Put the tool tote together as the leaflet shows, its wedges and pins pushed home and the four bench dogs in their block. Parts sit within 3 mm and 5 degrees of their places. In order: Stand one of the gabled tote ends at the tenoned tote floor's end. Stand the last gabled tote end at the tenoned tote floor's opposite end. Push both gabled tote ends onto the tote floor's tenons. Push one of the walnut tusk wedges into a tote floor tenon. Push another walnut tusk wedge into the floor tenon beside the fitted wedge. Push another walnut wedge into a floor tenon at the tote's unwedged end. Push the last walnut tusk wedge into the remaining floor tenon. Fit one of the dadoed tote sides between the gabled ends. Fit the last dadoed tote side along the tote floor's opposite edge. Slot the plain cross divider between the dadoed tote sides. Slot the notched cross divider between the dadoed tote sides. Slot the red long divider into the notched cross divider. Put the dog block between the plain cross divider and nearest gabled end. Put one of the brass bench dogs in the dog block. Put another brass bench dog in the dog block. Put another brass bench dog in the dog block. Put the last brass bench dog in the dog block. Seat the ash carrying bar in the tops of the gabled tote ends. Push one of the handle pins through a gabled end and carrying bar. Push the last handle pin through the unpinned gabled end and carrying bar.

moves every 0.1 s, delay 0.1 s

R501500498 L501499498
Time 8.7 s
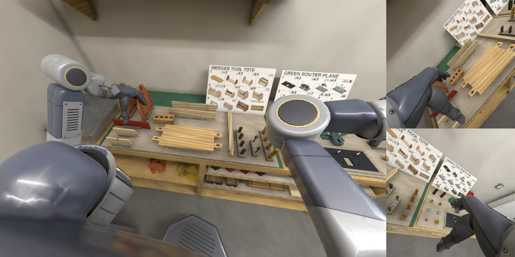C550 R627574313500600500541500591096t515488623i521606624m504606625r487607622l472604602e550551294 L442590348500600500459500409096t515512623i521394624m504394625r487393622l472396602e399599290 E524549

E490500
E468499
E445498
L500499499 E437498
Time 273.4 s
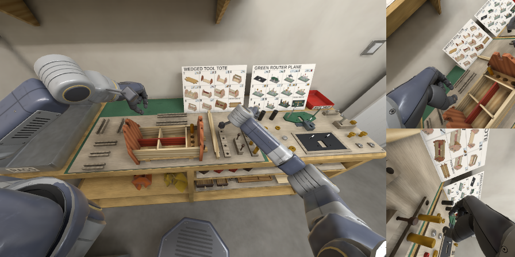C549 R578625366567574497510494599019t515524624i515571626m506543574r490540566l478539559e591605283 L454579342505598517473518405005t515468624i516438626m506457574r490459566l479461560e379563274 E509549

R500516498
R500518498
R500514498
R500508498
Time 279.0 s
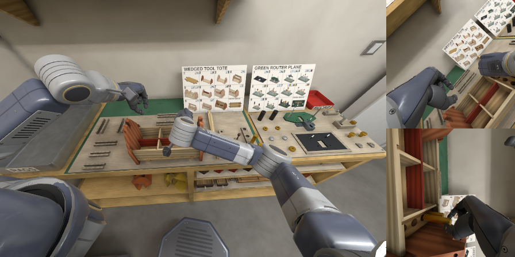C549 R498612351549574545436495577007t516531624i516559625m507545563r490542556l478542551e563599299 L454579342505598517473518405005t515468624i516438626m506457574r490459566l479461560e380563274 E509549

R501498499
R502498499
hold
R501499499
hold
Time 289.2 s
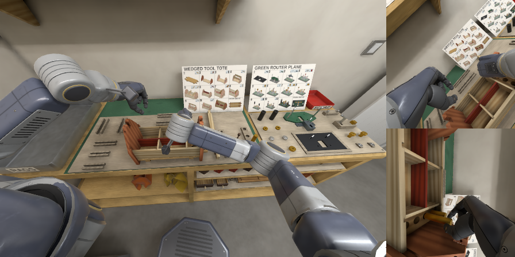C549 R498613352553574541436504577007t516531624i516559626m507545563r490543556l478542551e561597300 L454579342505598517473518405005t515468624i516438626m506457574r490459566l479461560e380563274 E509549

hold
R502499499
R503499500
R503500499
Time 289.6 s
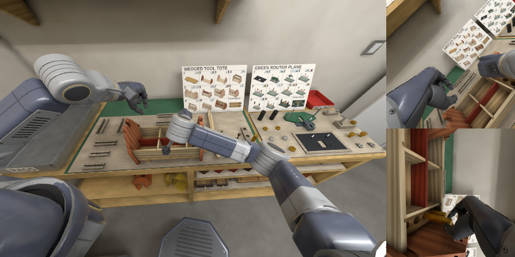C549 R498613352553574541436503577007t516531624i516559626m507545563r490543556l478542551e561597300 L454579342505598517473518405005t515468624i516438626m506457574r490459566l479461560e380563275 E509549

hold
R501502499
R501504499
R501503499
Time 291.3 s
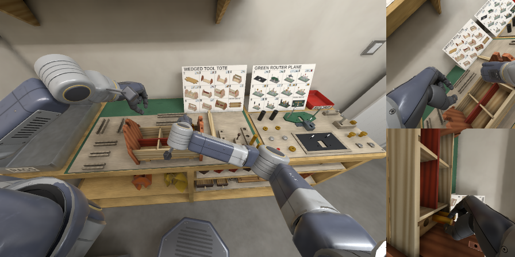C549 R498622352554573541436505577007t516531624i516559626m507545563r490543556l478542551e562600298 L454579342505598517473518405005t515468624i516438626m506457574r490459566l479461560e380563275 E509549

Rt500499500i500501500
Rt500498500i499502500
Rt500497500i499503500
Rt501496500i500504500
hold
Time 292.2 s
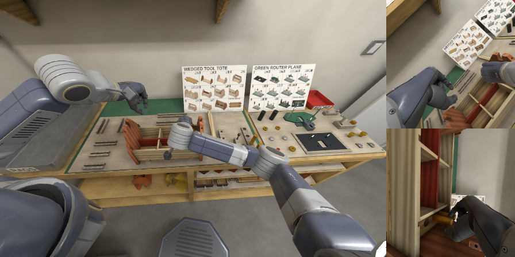C549 R498622352555573541436505577014t515526624i515567625m507544566r490541560l478541553e562600298 L454579342505598517473518405005t515468624i516438626m506457574r490459566l479461560e380563275 E509549

R501487499m500501504r500500502l500500503
R501475500t500497501i500503500m500500502r500500502l500500503
R500466507501500501500m500500502r500500502
R499462516502500501500t500497500m500500502r500500502
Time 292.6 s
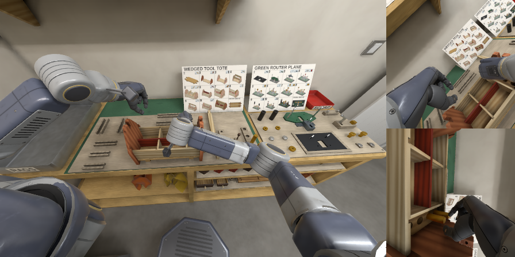C549 R498615352554573541436504577016t515525624i515569626m507544571r490541563l478539558e561598300 L454579342505598517473518405005t515468624i516438626m506457574r490459566l479461560e380563275 E509549

R497462527503500503500m500500502r500500502l501500502
R497465534503500504500e494476510
R501469535503501504500r500499501e496477509
R508474531503502503500r500499501
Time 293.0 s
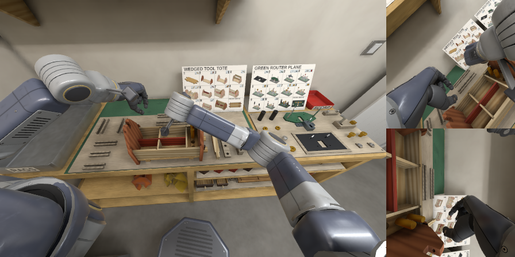C549 R497599365552574544436499577019t515523624i515571626m507544573r490541565l479539560e558589304 L454580342505598517473518405005t515468624i516438626m506457574r490459566l479461560e380563274 E509549

R523484520502506502500
R538493510502510502500
R547500504501512501500
R552503502501513500500
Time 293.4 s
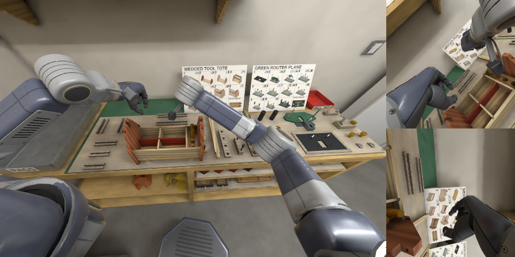C549 R509593373554574540445495584019t515523624i515571626m507544574r490540566l479539560e562585305 L454579342505598517473518405005t515468624i516438626m506457574r490459566l479461560e380563274 E509549

R553504501500514500500e525504494
R552505500500514500500
R550508497500514499500
R549513492500514499500
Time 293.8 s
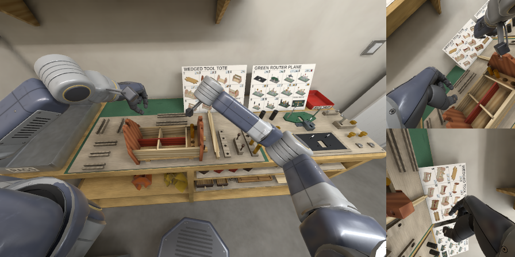C549 R531596374561574528464495593019t515523624i515571626m507544574r490540566l479539560e572587302 L454579342505598517473518405005t515468624i516438626m506457574r490459566l479461560e380563274 E509549

R546518487500513500500
R544523483500512500500e523517482
R541526480500512500500e522518480
R540527478500512500500e520520478
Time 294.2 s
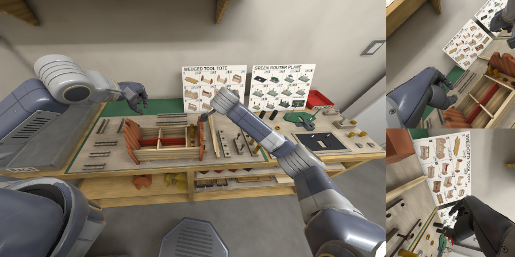C549 R551605368565574516482495598019t515523624i515571626m507544574r490540566l479539560e582595296 L454579342505598517473518405005t515468624i516438626m506457574r490459566l479461560e379563274 E509549

R539527478500511500500e518521476
R539527479500511500500e516519475
R537527479499511500500
R535525480499510500500
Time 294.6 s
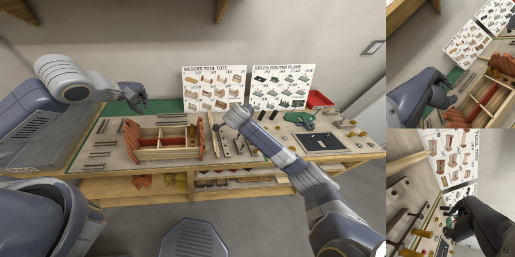C549 R568617358567574505499494600019t515523624i515571626m507544574r490540566l479539560e591603285 L454579342505598517473518405005t515468624i516438626m506457574r490459566l479461560e379563274 E509549

R528519484500508500500
R519513489500506499500
R510507494
R503502498500501500500
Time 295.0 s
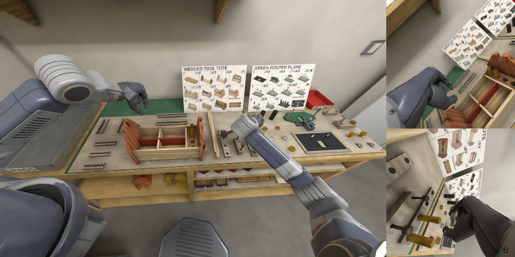C549 R579625352567574497510495599019t515523624i515571626m507544574r490540566l479539560e595610276 L454579342505598517473518405005t515468624i516438626m506457574r490459566l479461560e379563275 E509549

hold
R500499499
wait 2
R500508499
R500516499
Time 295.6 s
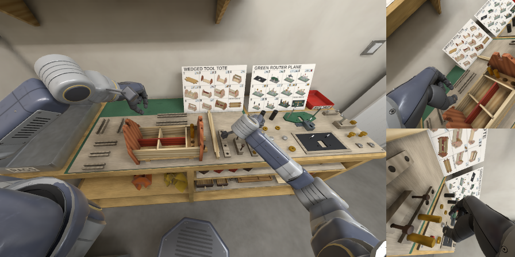C549 R579625352567574497511495599019t515523624i515571626m507544574r490540566l479539560e595610275 L454579342505598517473518405005t515468624i516438626m506457574r490459566l479461560e379563275 E509549

R500518499
R500515499e500503496
R500508499
hold
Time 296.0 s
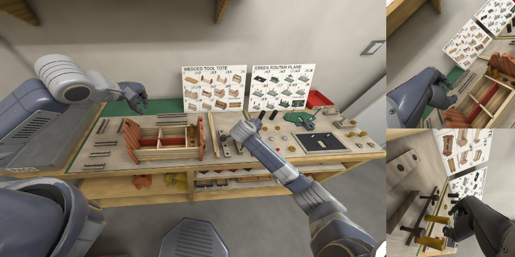C549 R579632352567574497511495599019t515523624i515571626m507544574r490540566l479539560e594612273 L454579342505598517473518405005t515468624i516438626m506457574r490459566l479461560e379563275 E509549

hold
Rt500504500i500495500
hold
Rt500504500i500495500
Rt500503500i500494500
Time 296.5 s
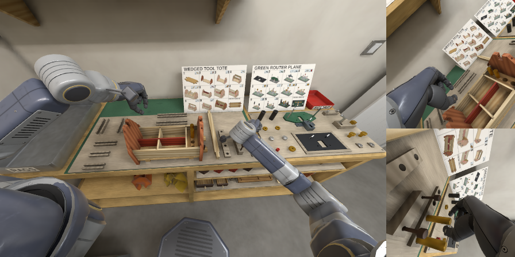C549 R579633352567574497510495599015t515526624i515567626m507544574r490540566l479539560e595612272 L454579342505598517473518405005t515468624i516438626m506457574r490459566l479461560e379563275 E509549

Rt500503500i500495500
Rt500503500i500494500
Rt500503500i501494500
Rt500504500i500499499
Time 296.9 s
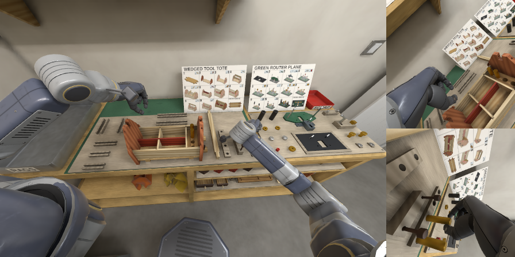C549 R579633352567574497510495599009t515529624i515562626m507544574r490540566l479539560e594612272 L454579342505598517473518405005t515468624i516438626m506457574r490459566l479461560e379563275 E509549

Rt500504499i501494498l500500499
Rt501509497i502490496m500500498r500500497l500500497
Rt501513496i502484495m500500497
Ri502486495m500500497r500500497l501500497
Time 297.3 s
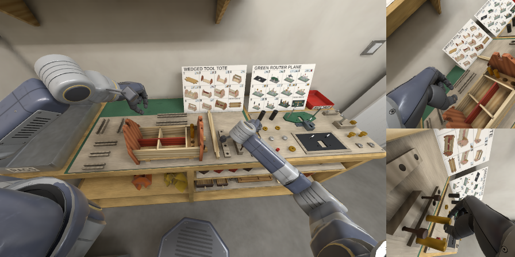C549 R579633352567574497510495599007t515530624i516560625m507544573r490540565l479539559e594612272 L454579342505598517473518405005t515468624i516438626m506457574r490459566l479461560e379563275 E509549

Rt501513496m500500497r500500497l501501497
Rm500500497
Rm500500497r500500497l500500498
Rm500500497r500501497l500500498
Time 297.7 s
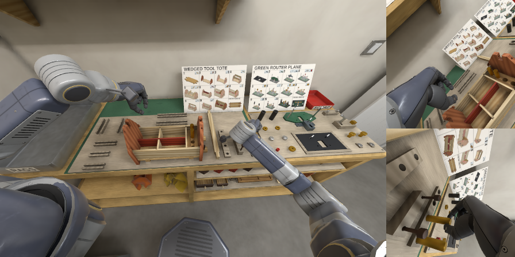C549 R579633352567574497510495599006t515531624i516559625m507544569r490540561l479540555e594612272 L454579342505598517473518405005t515468624i516438626m506457574r490459566l479461560e379563275 E509549

hold
R500493499m500500497r500501497l500501498
R500481499
R500467499m500500497r500501498l500501498
R498455499
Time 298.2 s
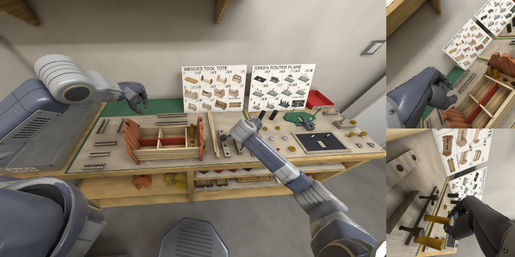C549 R579629352567574497511495599006t516531624i516559625m507544565r490541557l478541552e595611273 L454579342505598517473518405005t515468624i516438626m506457574r490459566l479461560e379563274 E509549

R490454503500497500500e500478523
R478463510500493500500m500501499r499501499l500501500e495477526
R468472515500490500500
R460476519500488500500
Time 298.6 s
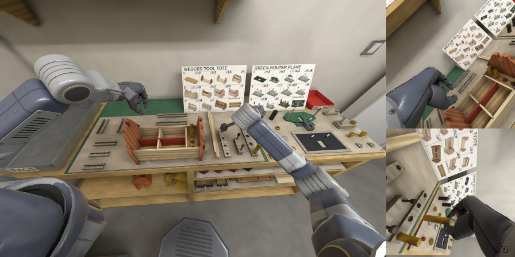C549 R574612355567574500505495600006t516531624i516559625m507545563r490542556l478541551e594603283 L454579342505598517473518405005t515468624i516438626m506457574r490459566l479461560e379563275 E509549

R457477520500487500500
R457478520500486500500
R457479519501486500500e480481521
R457479519501486500500e480479520
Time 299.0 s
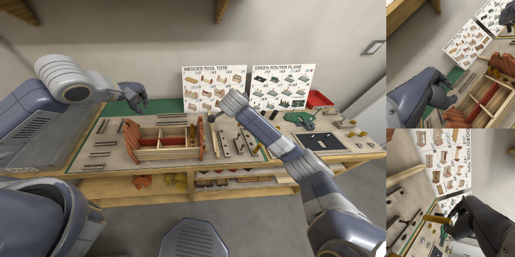C549 R556602364566574513486496599007t516531624i516559625m507545563r489543556l478542551e586596293 L454579342505598517473518405005t515468624i516438626m506457574r490459566l479461560e379563274 E509549

R456480517500486500500
R454482514500486500500
R452486509501486501500
R450490502501487501500
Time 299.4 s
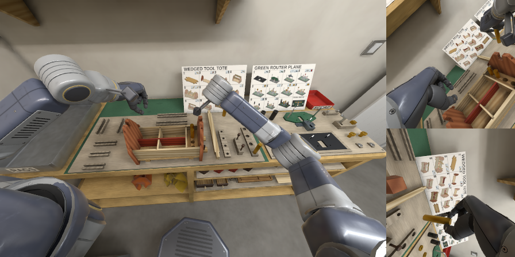C549 R535594373562574526466496594007t516531624i516559625m507545563r489543556l478542551e576587301 L454579342505598517473518405005t515468624i516438626m506457574r490459566l479461560e379563274 E509549

R449494497501487500500
R449496494501486500500e476492507
R451498492500487500500e478493505
R454498490500488501500e477495504
